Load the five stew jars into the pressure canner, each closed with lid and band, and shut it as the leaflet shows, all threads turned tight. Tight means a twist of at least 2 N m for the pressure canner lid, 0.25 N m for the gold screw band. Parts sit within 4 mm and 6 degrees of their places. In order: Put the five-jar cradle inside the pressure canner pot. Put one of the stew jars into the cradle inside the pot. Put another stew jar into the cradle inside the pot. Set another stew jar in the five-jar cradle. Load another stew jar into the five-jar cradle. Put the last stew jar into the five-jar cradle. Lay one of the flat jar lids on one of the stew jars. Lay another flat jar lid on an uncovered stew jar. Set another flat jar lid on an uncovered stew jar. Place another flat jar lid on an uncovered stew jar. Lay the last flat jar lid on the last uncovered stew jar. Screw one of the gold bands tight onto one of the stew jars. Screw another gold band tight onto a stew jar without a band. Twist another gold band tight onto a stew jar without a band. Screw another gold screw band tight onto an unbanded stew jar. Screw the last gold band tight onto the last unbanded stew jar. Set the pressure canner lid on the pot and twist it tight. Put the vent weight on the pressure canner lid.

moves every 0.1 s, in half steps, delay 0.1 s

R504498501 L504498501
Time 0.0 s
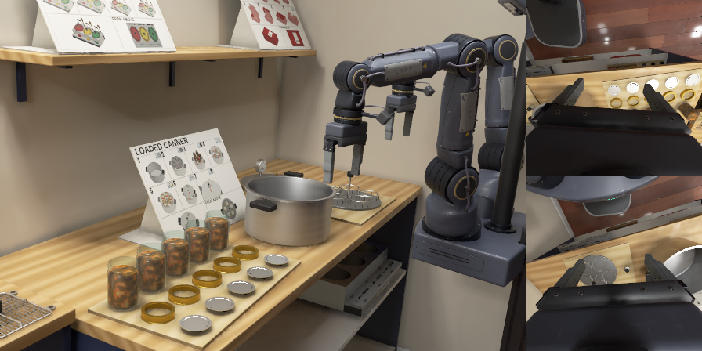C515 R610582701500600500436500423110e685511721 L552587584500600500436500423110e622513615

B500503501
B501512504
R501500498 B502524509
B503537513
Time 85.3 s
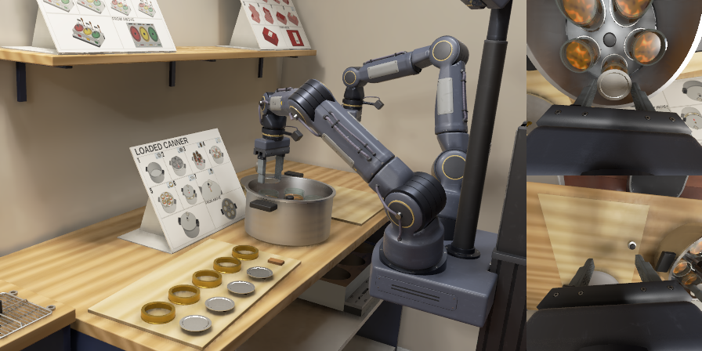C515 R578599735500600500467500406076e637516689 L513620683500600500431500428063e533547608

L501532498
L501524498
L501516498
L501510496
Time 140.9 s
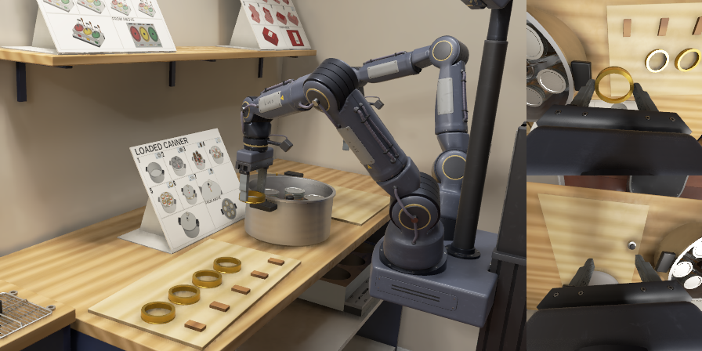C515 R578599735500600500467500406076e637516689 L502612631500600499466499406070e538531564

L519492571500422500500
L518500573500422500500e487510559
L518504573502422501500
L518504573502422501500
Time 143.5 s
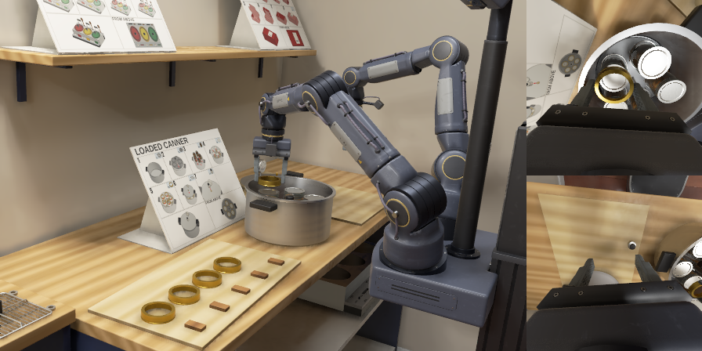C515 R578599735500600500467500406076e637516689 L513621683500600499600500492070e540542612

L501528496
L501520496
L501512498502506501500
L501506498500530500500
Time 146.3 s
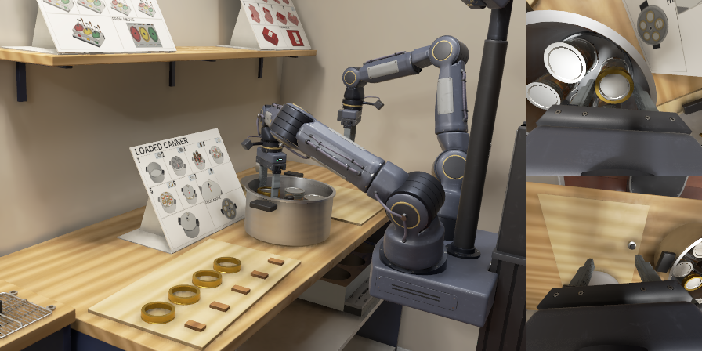C515 R578599735500600500467500406076e637515690 L513627683500600500475500597070e522563605

L501508498500606500500
L501508498500598500500
L501508498500578500500e491522495
L501508498500548500500e492518498
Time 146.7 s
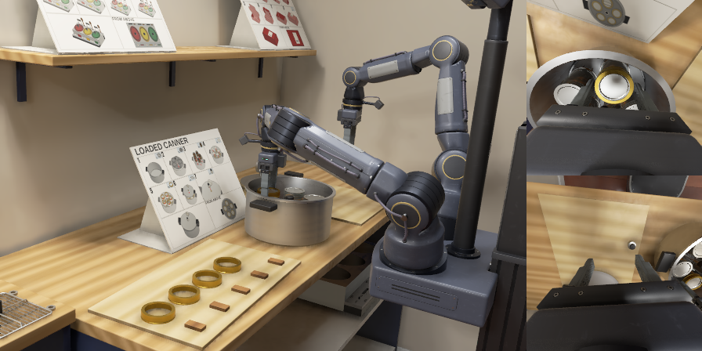C515 R579599735500600500467500406076e637515689 L513627683500600500550500587070e521565605

hold
hold
hold
L501508496500500500510
L501508496500500500505
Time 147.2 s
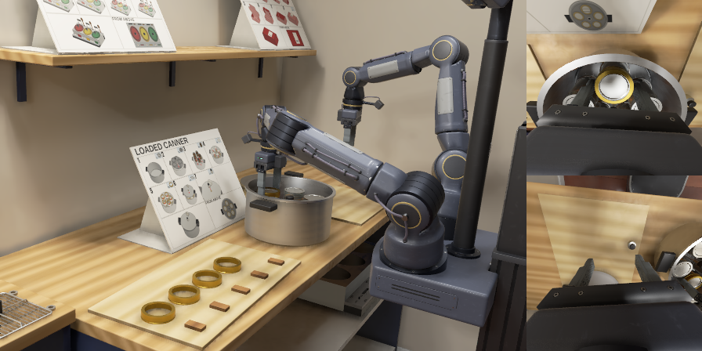C515 R578599735500600500467500406076e637515690 L513627683500600500557500582070e521566605

hold
hold
hold
hold
L503488499502496501500
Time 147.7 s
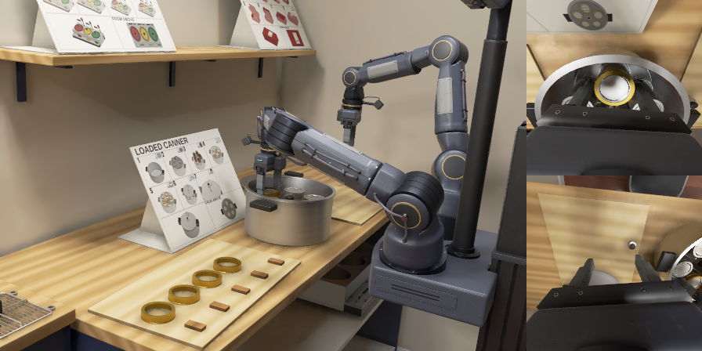C515 R578599735500600500467500406076e637515689 L513629683500600500557500582075e520566605

L503474499500488500500
L501466498500466500500
L501468498500438500500
L501476498500416500500
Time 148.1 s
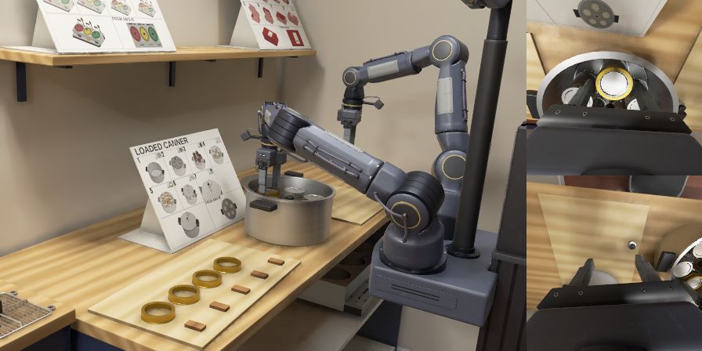C515 R578599735500600500467500406076e637515689 L513623683500600500535500594075e522562605

L503488497500402500500e508486502
L501498496500420500500e504494501
L501500496500458500500
L501498498500488500500
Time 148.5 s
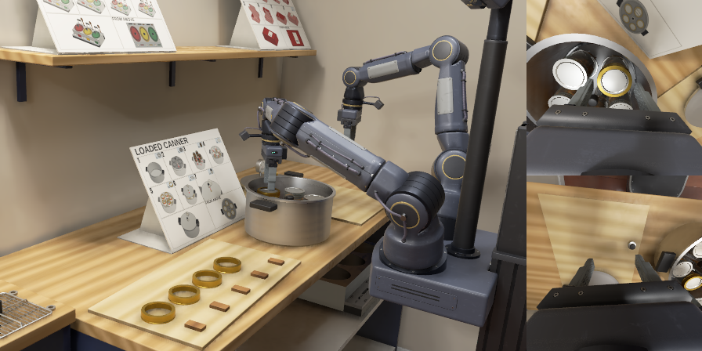C515 R578599735500600500467500406076e637515689 L513622683500600500482500598075e523560605

hold
hold
L503500499500470500478
L501500498500436500500
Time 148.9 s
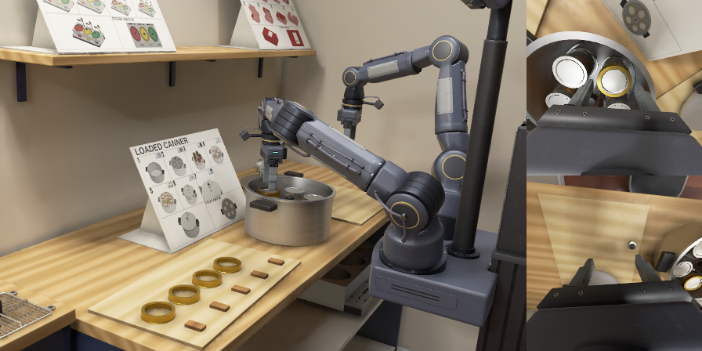C515 R578599735500600500467500406076e637515689 L513622683500600500474500597075e524560605

L501498498500412500500
L501498496500398500500e506490502
L501498496500394500500
L501498498500394500500
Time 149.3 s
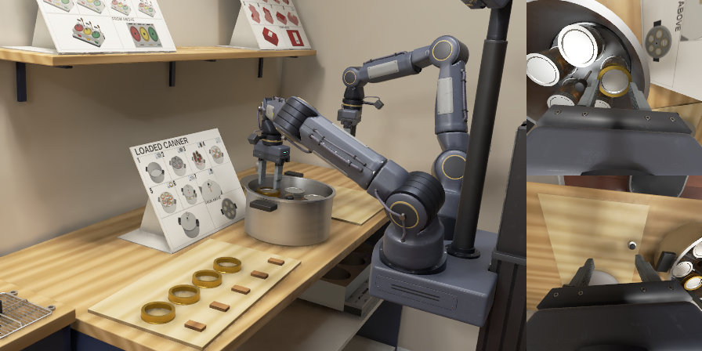C515 R578599735500600500467500406076e637515689 L513622683500600500418500557053e525557605

L501498498500392500500
L501498498500390500500e511488506
L501498498500392500500
L503498499500392500500
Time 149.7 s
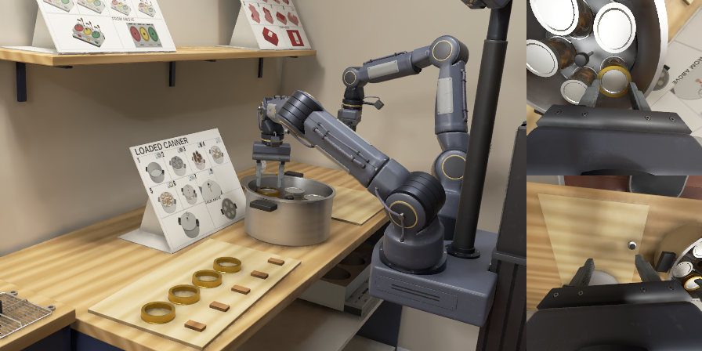C515 R578599735500600500467500406076e637515689 L513622683500600500402500482053e528553606

L503498497500392500500e511488506
L501498496500394500500
L501498498500406500500
L501500498500422500500
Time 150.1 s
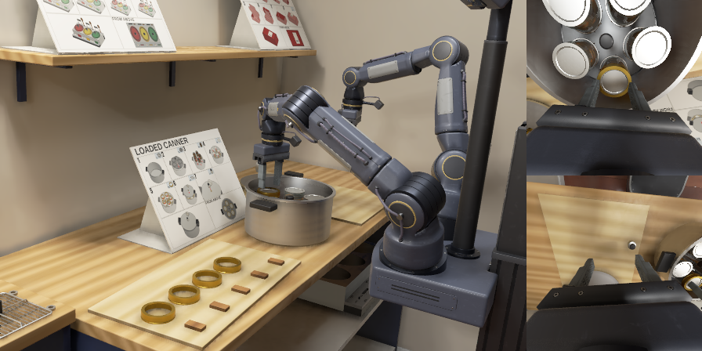C515 R578599735500600500467500406076e637516689 L513622683500600500446500416053e531550607

L501510498500454500500
L501520496
L501524496
L499522496
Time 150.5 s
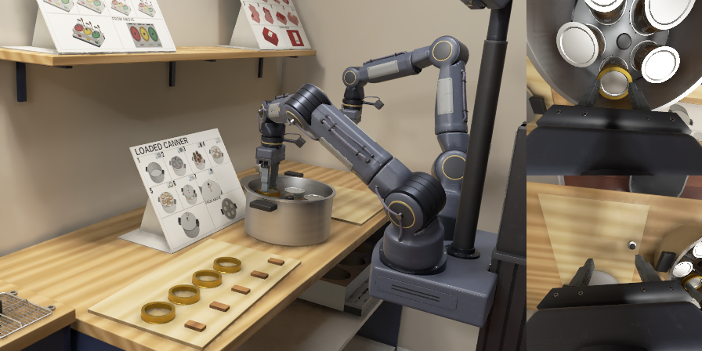C515 R578599735500600500467500406076e637516689 L513625683500600500459500409053e531550608

L499524497
L499532496500506500500
L499532496500530500500e484522499
L499532496498562499500
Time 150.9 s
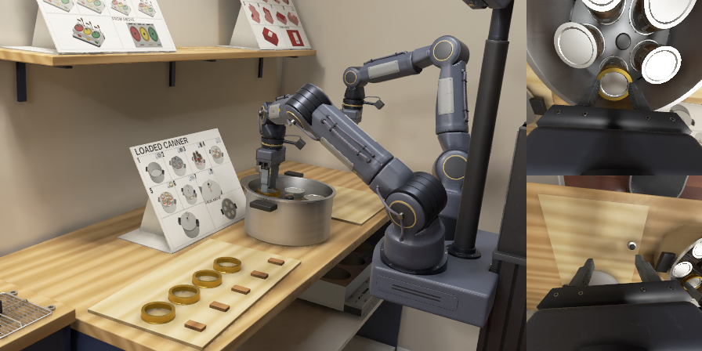C515 R579599735500600500467500406076e637515690 L513625683499600500451500413053e530551608

L499534496498588499500
L499532496498604499500
L499532496498608499500
L499532496498610499500e478534497
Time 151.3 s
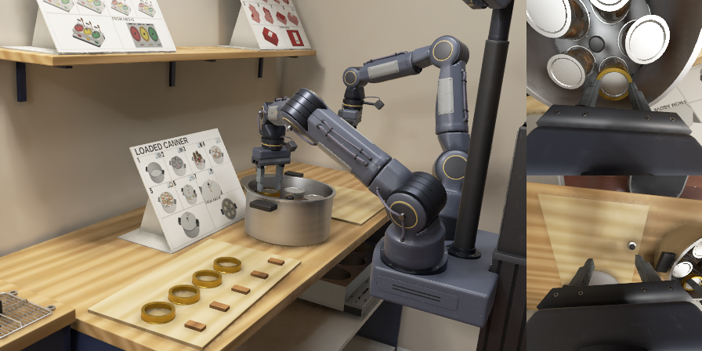C515 R579599735500600500467500406076e637516690 L513625683500600501407500463053e528553607

L499532496498612499500e478536497
L499532496498612499500e480534498
L501532496498612499500
L501532496499610502500
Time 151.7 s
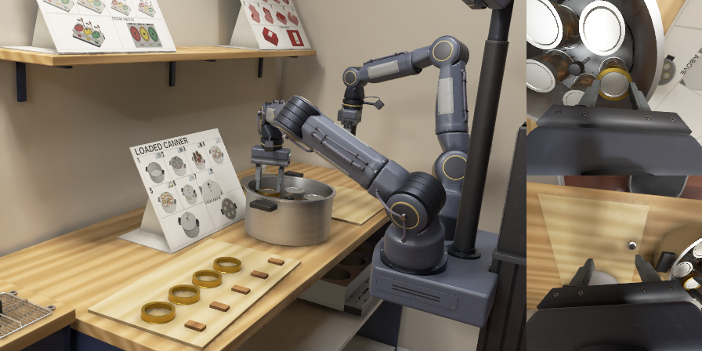C515 R579599735500600500467500406076e637516690 L513625683500600500413500549053e525558606

L501532496499612502500
L501532496498610499500e484532497
L501532496500610500500e482534496
L502532494500612500500e483530494
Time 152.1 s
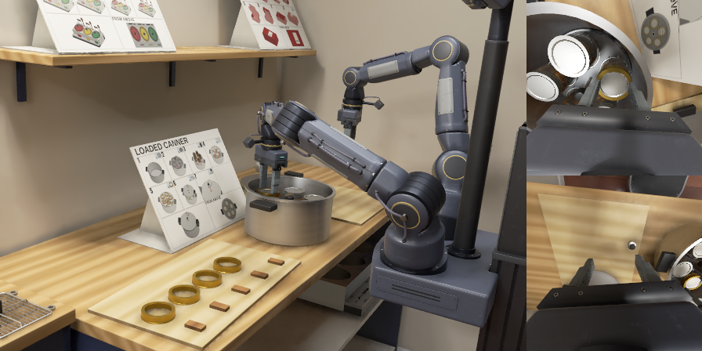C515 R579599735500600500467500406076e637516690 L513625683500600500464500593053e523561605

L502532494500612500500e486528498
L502532494500610500500e487526496
L500532494500596500500e487528496
L499532496500580500500
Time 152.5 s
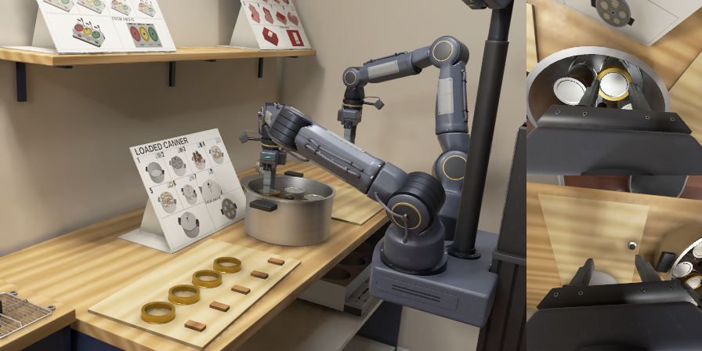C515 R579599735500600500467500406076e637516690 L513626683500600500538500593053e521564605

L497532495500548500500
hold
L499532496499506497500
hold
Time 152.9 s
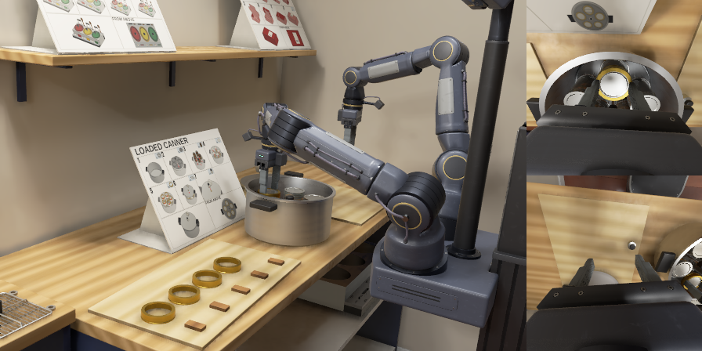C515 R579599735500600500467500406076e637516690 L513626683500600500556500583053e521565605

hold
L499514496500502500529
L497494495
L497458491500498500500
L495422482500488500500
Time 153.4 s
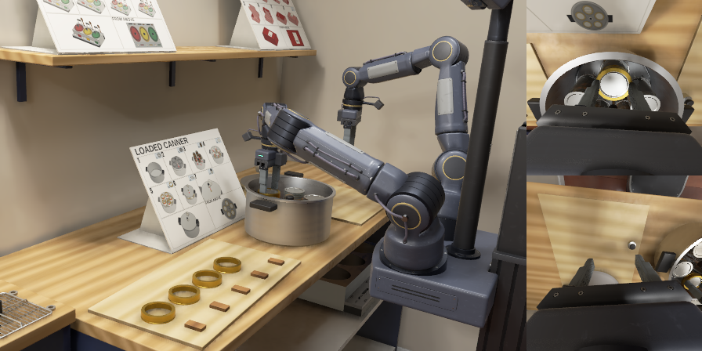C515 R578599735500600499467500406076e637516689 L513625682500600500556500583061e522563604

L494420460502464501500e503460465
L484444438500440500500
L480476424500428500500
L479494422500424500500
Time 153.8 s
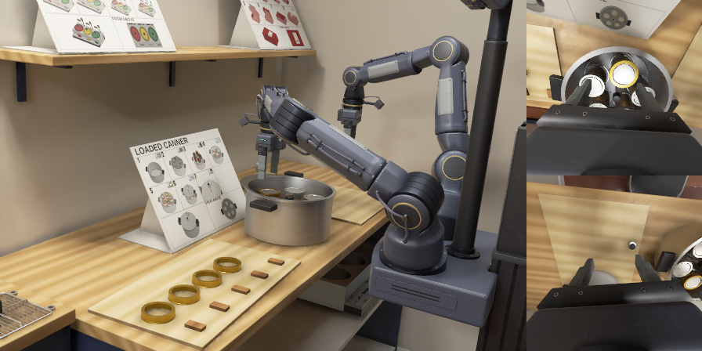C515 R578599735500600500467500406076e638516689 L510611673500600500527500596082e522554593

L479502422500424500500
L479504424501424498500e499480432
L479502422501422498500e503480432
L480504420498422499500e508476435
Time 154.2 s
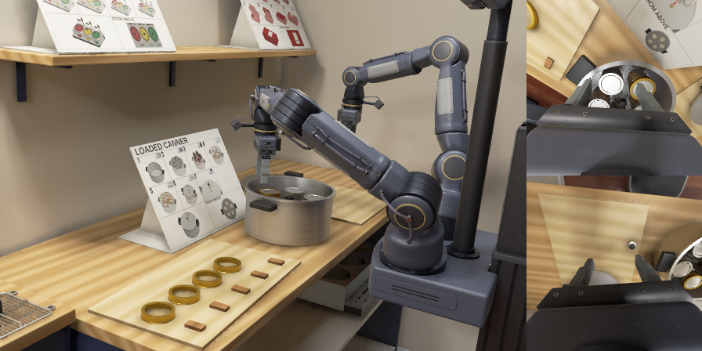C515 R578599735500600500467500406076e637516689 L506611657500600501472499596082e522549578

L479502422498424499500
L479504422500424500500
L478510417500422500500
L478518413500424500500
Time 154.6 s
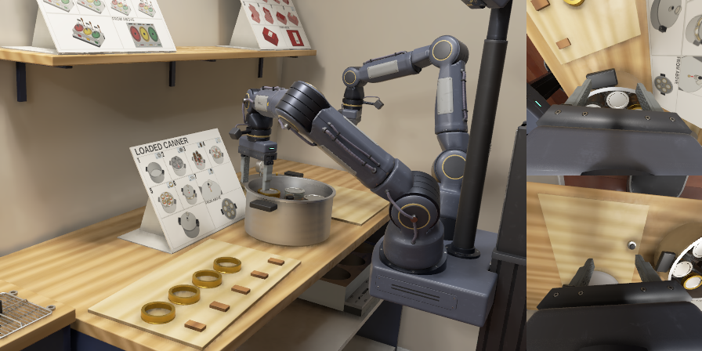C515 R578599735500600500467500406076e637515690 L501612641500600500425500566082e527542565

L475530410500428500500
L473542407500432500500e518492445
L475554408500440500500e512500449
L477562410500448500500e510504457
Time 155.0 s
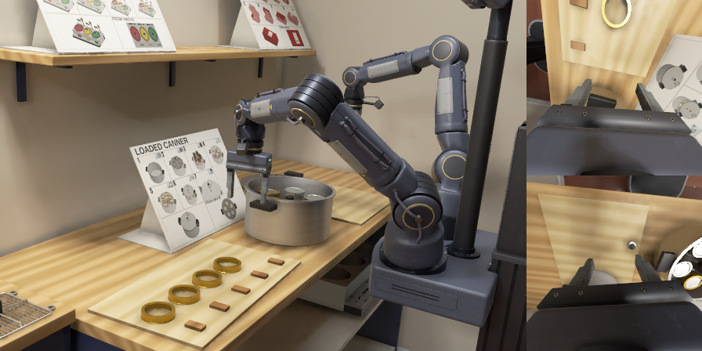C515 R578599735500600500467500406076e637515689 L496620622500600500402500521082e531540554

L477566415500454500500e505508464
L478568419500458500500
L480562426500464500500
L483554436500470500500
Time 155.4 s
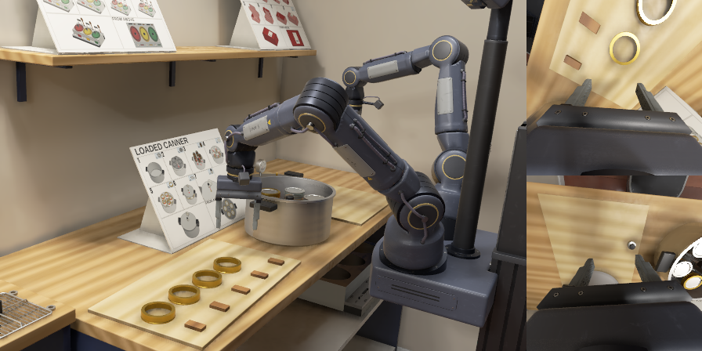C515 R578599735500600500467500406076e637515689 L491634605500600500401500488082e532541547

L490540453500478500500
L494528467500484500500
L496516480500490500500
L498510487500494500500
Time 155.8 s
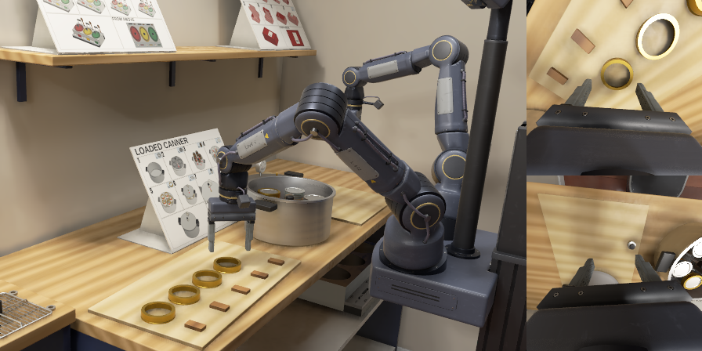C515 R578599735500600500467500406076e637515689 L488642595500600500404500473082e532543544

hold
L501500498
hold
hold
hold
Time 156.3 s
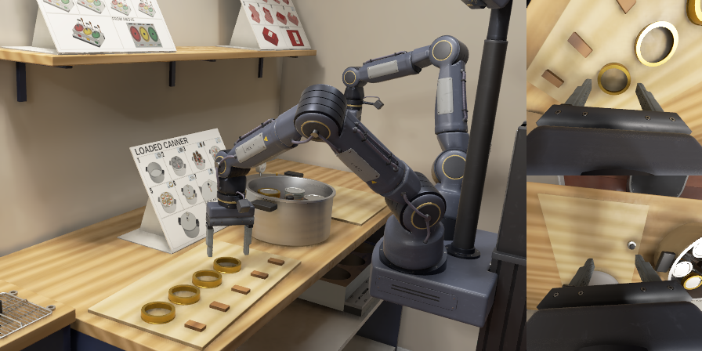C515 R578599735500600500467500406076e637515689 L488643595500600500404500471082e532543544

hold
hold
L502498501
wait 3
L502510501
L502524501
L504530501
L504528499
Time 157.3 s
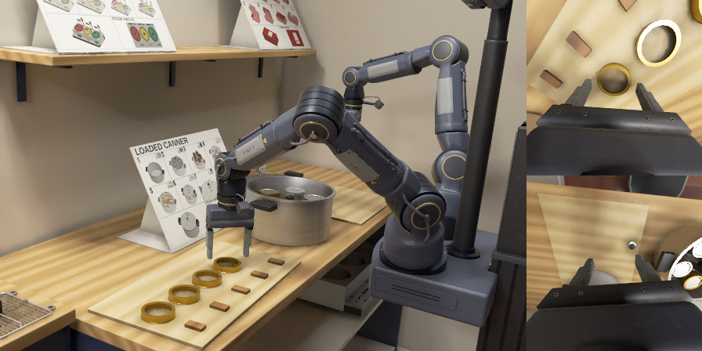C515 R578599735500600500467500406076e637515690 L488646595500600500404500471082e530545544

L502520501
L502514501
hold
hold
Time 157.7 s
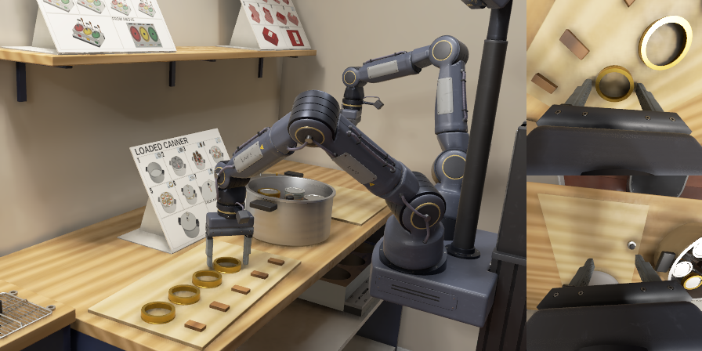C515 R578599735500600500467500406076e637515689 L488650595500600500404500471082e529547545

hold
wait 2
L501498498499500502476
hold
hold
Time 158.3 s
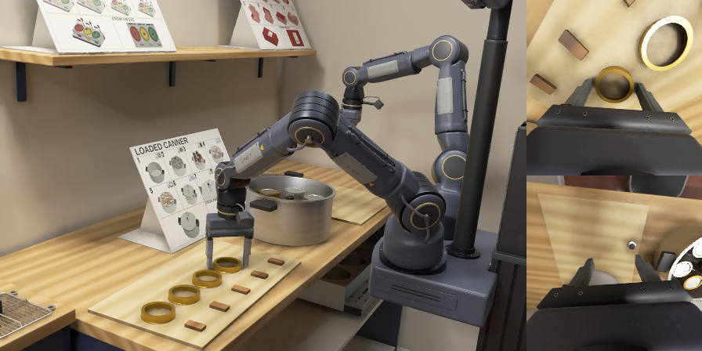C515 R578599735500600500467500406076e637515689 L488650595499600500404499471082e529547545

L502500501
hold
hold
L502490501
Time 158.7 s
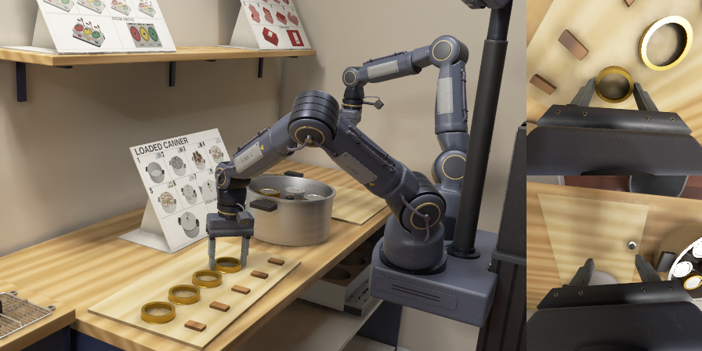C515 R578599735500600500467500406076e637515690 L488650595499600500404499471070e529547545

L502472501
L506448508500492500500e518480497
L512424521500478500500
L521412538501460498500
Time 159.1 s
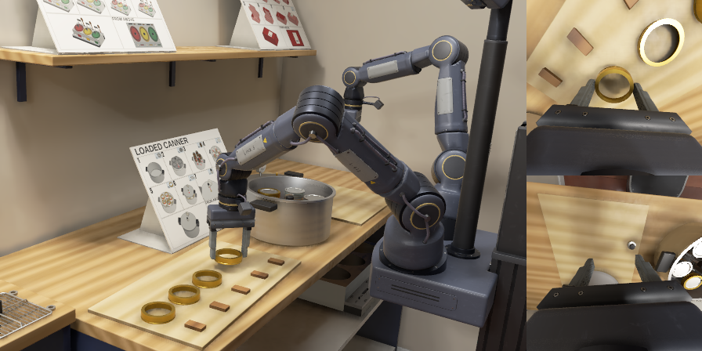C515 R578599735500600500467500406076e637516689 L489640597499600500407499464070e533542545

L531412559501444498500
L537418573500432500500
L537424575500428500500
L538430578501426498500
